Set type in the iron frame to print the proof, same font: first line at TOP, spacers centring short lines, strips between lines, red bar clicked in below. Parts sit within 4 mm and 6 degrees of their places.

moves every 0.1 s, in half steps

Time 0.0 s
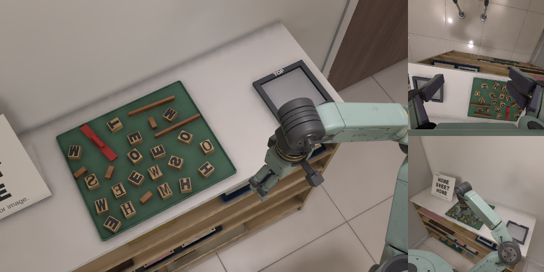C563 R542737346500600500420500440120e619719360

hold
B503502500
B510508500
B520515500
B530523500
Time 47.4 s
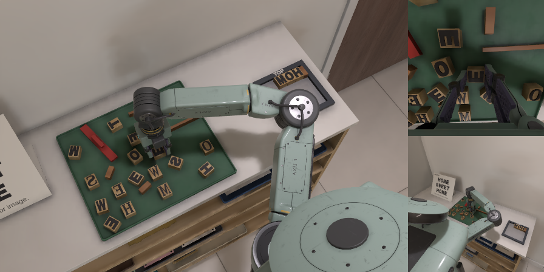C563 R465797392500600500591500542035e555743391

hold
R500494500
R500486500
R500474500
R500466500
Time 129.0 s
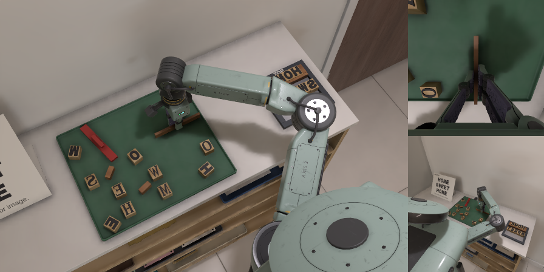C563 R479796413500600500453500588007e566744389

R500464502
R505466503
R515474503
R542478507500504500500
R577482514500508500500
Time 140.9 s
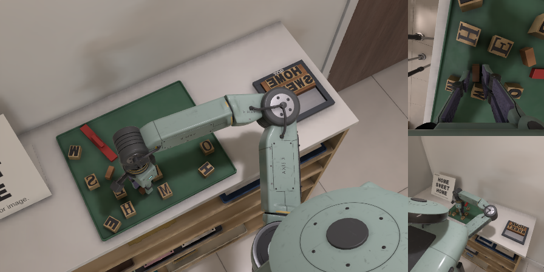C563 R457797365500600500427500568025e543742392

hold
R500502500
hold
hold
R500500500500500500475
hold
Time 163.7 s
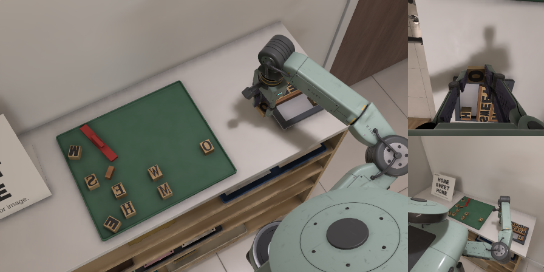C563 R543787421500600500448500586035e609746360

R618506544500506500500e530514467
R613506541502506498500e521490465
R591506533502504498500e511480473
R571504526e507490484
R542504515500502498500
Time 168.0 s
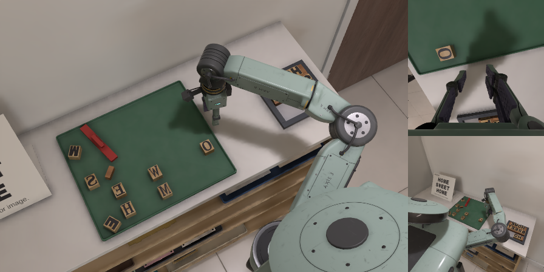C563 R506788416501600500475500597041e584738378

R375502470500512502500e404508549
R375502470500512500500e400518548
R377504469500512500500
R379504469500512502500
R374502468500512502500
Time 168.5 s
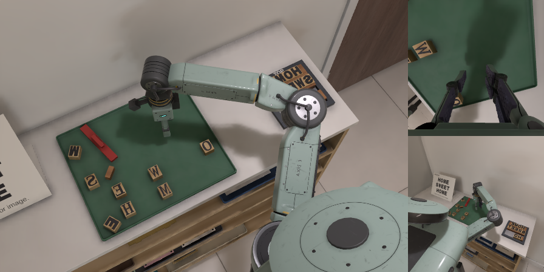C563 R468788406501600500487500599041e555738389

R379504471500510502500
R379504471500510502500
R379504471502512502500
R375504470502512502500
R377506471502512502500
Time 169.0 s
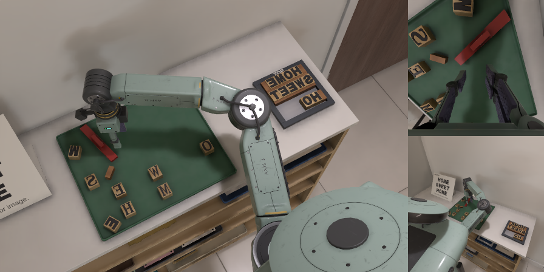C563 R434789398501600500498500600041e523738389

R383506472500510502500
R394504474500508502500
R416504481502508502500
R440502488502506502500
R468502495
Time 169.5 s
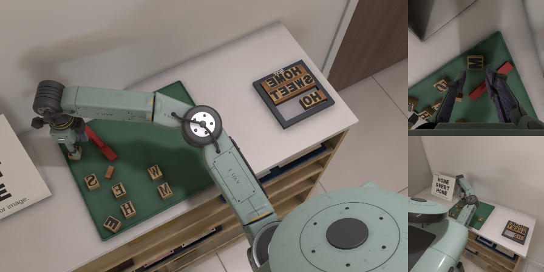C563 R408790392501600500506500600041e496742379

R490502500
R497500503500500502500
hold
hold
hold
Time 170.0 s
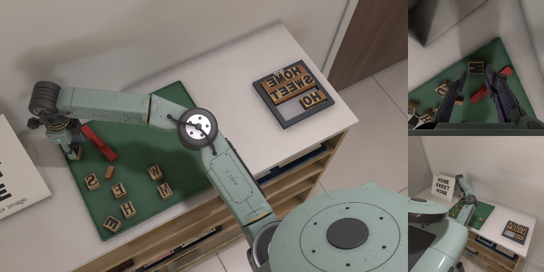C563 R407791392500600500507500600041e495742378

R502512500500500500505
R502524500
R500528502
R500522502
R500516500
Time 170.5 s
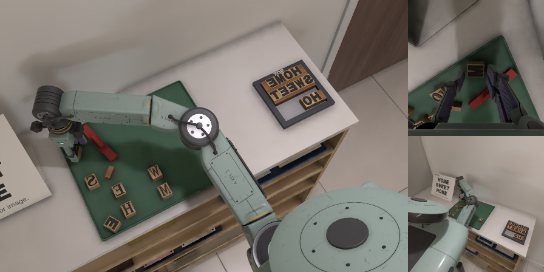C563 R407796392500600500507500600046e496745380

R500512500
hold
hold
hold
R500500498500500500460
R500500498500500500460
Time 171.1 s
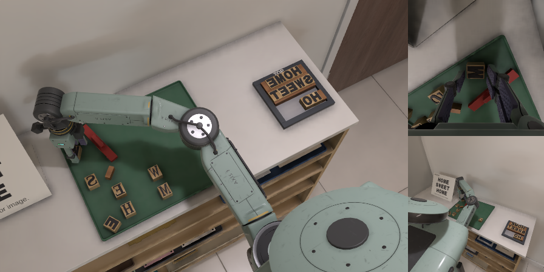C563 R407797392500600500507500600046e496745380

R500500500500500500460
R500500500500500500460
hold
hold
hold
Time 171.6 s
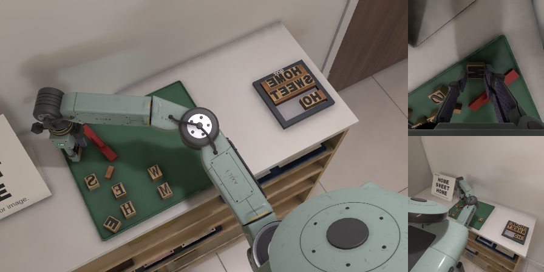C563 R407797392500600500507500600035e496745380

hold
R500496500
R500486500
R500474500
R500464500
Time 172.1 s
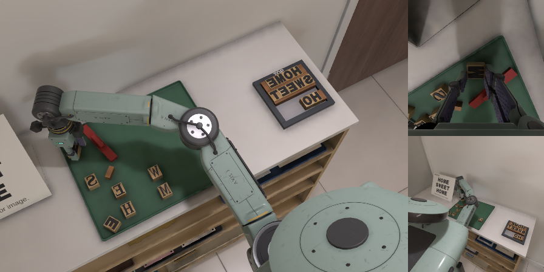C563 R407794392500600500507500600035e496744379

R504466501500502500500
R513476505500508500500
R541486510500518500500
R575488516500532500500
R602486525500546500500
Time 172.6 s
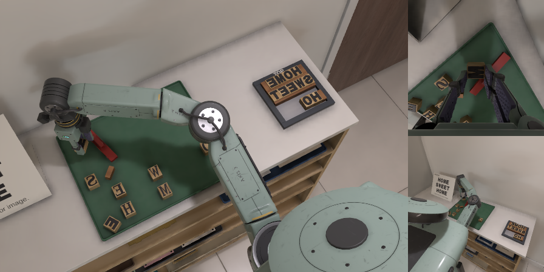C563 R416788394500600501521499598035e505739383

R619488528498554500500e617488540
R629490529498560498500e626496534
R627492530498558498500e621494521
R627492530498558498500e620506517
R629494529498560498500e618508507
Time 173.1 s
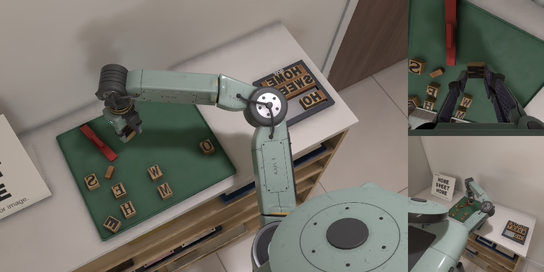C563 R449785401499600501567500574035e539737390

R632498531500560498500e621498492
R627498530500558498500
R630500531498560498500
R627502530498560498500e608504470
R632504531500560498500e606524471
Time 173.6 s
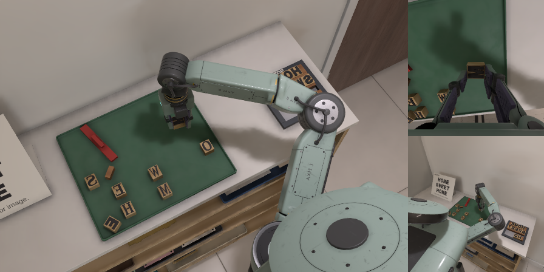C563 R484785409499600501597501526035e571736384

R629502529500558498500e599522464
R629504529498560498500e594506451
R629504529498560498500e588498442
R632506531500560498500
R627506530500558498500
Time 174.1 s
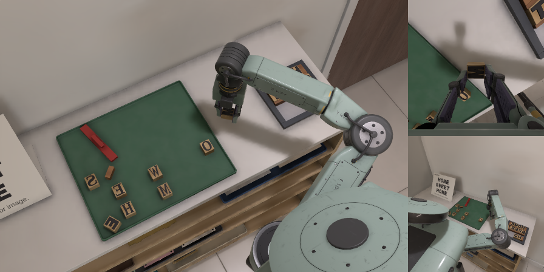C563 R520786417499600500596501471035e597739370

R627506530500558498500
R625504530500558498500
R623504529500556498500
R625504528500556498500
R610504525500550500500
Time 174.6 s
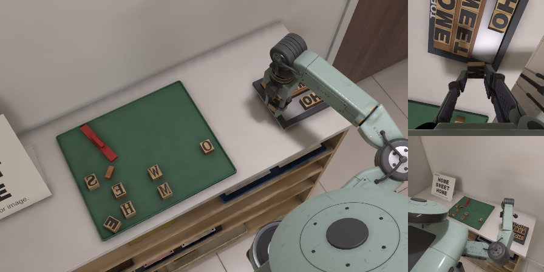C563 R555788424500600499566500425035e611739354

R586504520502540500500
R563504515502528498500
R532502507500514498500
R513502503500508498500
hold
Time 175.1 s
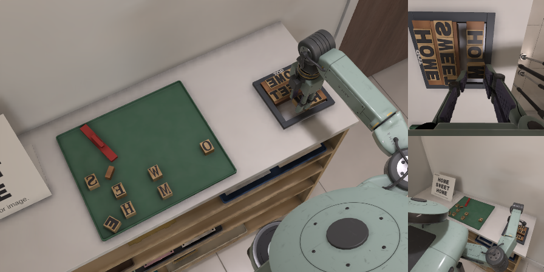C563 R569789427500600500547500412035e614739350

hold
hold
R500500500
R500502500
R500514500
R500528500
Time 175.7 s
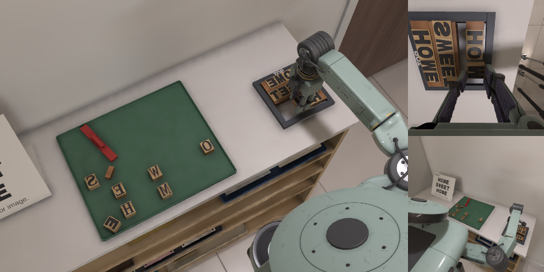C563 R569790427501600500547500412035e614739350

R500532500
R500528500
R500520502
R503512505
R503506505
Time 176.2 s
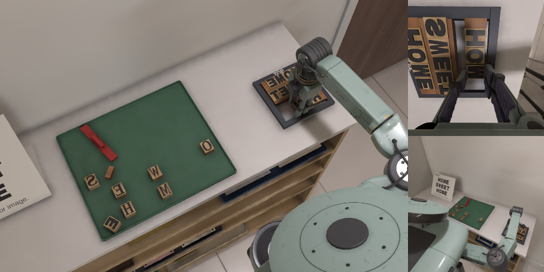C563 R570797428500600500547500412035e615742350

R503504503
hold
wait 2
R500500500500500500510
R500500500500500500506
hold
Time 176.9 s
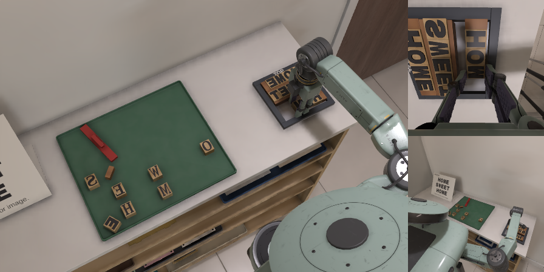C563 R570797428500600500547500412041e615743350

hold
R500490500
R500476500
R495472497500496502500e498496500
R488478490500490500500
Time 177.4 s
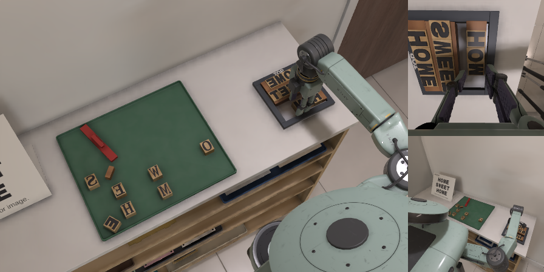C563 R570794428500600500547500412041e614742350

R469486478500474500500
R440486458500450500500
R418488442500434500500
R402488433500422500500
R399490430498418500500
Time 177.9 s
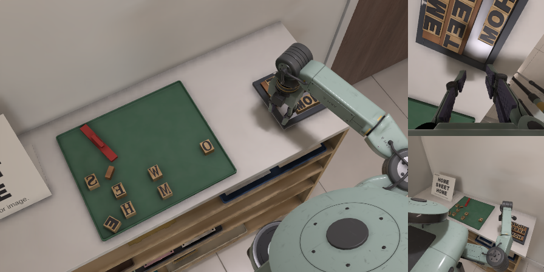C563 R555790418500600501579500439041e614741351

R396492428498416500500
R396494428498416500500
R396496428498416502500e466516552
R396496428498416502500e458518560
R394498429498416502500
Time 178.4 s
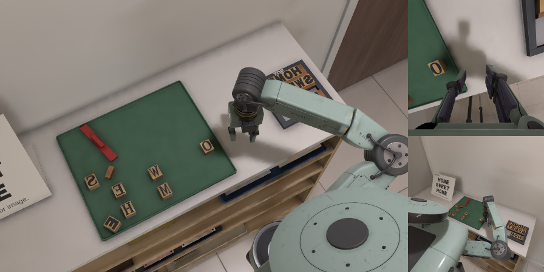C563 R523788397500600501598500522041e606743363

R394500429498416500500
R394502427498416500500
R396502428498418500500
R399502430498418502500
R394504427498416502500
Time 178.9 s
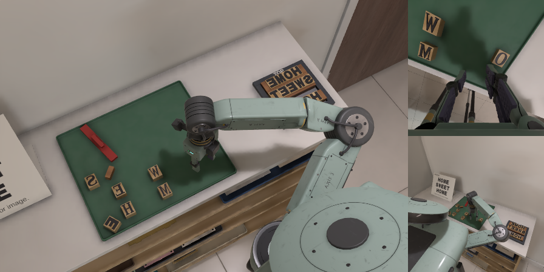C563 R494788377501600500552500585041e583744382

R396504428500418502500
R394504429500416502500
R397504430498416500500
R397506430498418500500
R394506429498418502500
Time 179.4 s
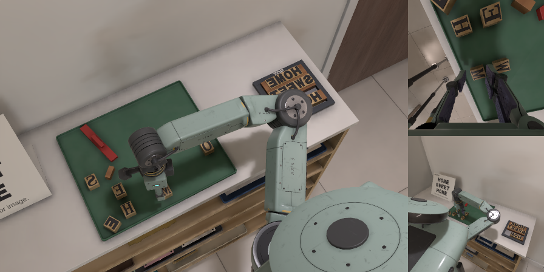C563 R469789360501600500483500599041e546745393

R399504430498420502500
R399504430500418502500
R411504439500428502500
R426504451498442502500
R448504468498460502500
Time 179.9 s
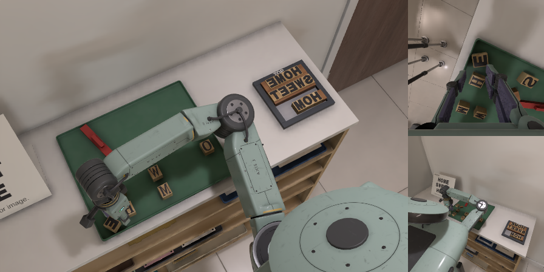C563 R442790341501600500421501562041e514748389

R472504486500480502500
R489502494500492502500
hold
hold
hold
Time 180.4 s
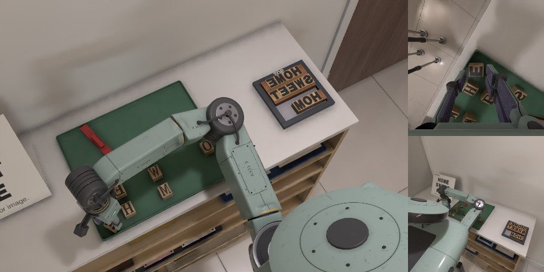C563 R437791338500600500413500549041e509748388

R500510502500500500505
R500522500
R498526500
R498524500e499518504
R500518500e499518504
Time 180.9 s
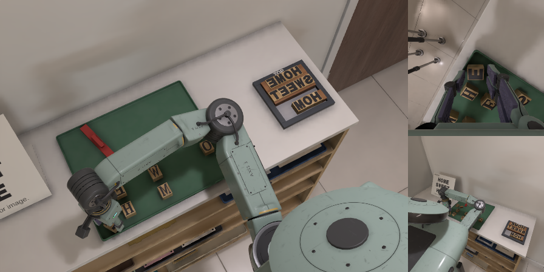C563 R436796338500600500413500549046e509751389

R500512500
hold
hold
hold
R500500500500500500460
R500500500500500500460
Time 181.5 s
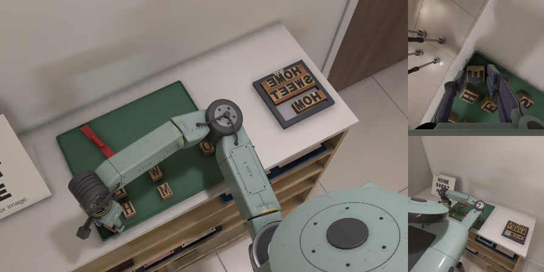C563 R436797338500600500413500549045e509753389

R500500500500500500460
R500500500500500500461
hold
hold
hold
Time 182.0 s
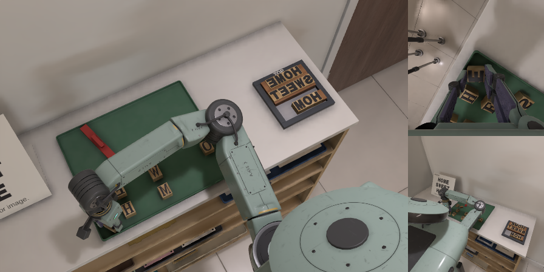C563 R436797338500600500413500549035e509753389

hold
R500496500
R500486500
R500474500
R500464500
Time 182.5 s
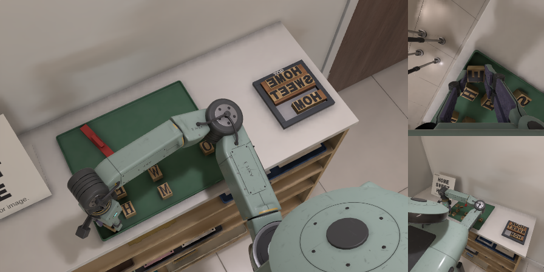C563 R436794338500600500413500549035e509751389

R505466503
R514476509e521478502
R534484525500504500500e553466509
R563486546500508500500e586472518
R589488562498512500500
